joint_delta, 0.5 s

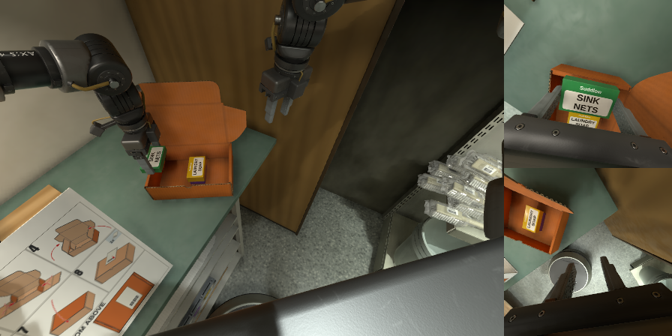R joints 122 25 -119 103 -63 23 -38, 542 -184 1028, 7 10 -99, 43 -90 -6, 43. L joints 103 16 -117 82 -68 15 56, 589 166 897, 0 0 -100, 98 -17 0, 85. Torso joints 700. Base. Camera 122 -18 1388, 59 -14 -80, -23 -97 0

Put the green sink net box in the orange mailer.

R501502501503500499501500 L397433483400549454486489 B500500500
